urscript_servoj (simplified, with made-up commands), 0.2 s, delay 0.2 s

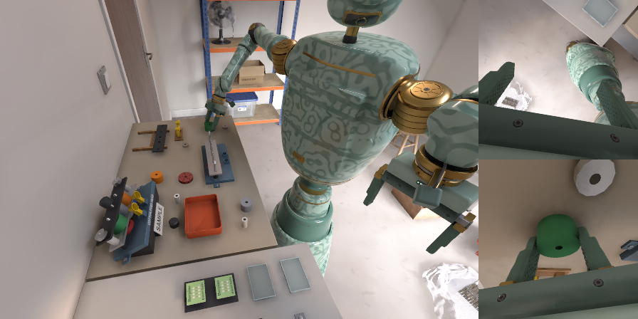R joints 73 111 -113 123 68 -29 -156, 268 -490 924, 44 6 -90, -15 99 0, 50. L joints 72 87 -44 130 158 -139 99, 301 379 1176, 0 0 -100, 0 -100 0, 110. Torso joints 400. Base. Camera 695 433 1528, -43 -65 -63, -84 54 2
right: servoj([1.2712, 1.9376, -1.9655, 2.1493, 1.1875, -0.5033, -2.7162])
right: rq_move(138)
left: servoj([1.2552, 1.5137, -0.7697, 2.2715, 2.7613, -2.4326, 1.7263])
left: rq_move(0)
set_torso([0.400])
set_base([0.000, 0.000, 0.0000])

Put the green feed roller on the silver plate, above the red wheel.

right: servoj([1.2043, 2.0111, -1.7770, 2.2183, 1.4584, -0.6023, -2.9361])
right: rq_move(154)
left: servoj([1.2560, 1.5138, -0.7692, 2.2708, 2.7632, -2.4342, 1.7269])
set_base([0.000, 0.000, -0.0005])
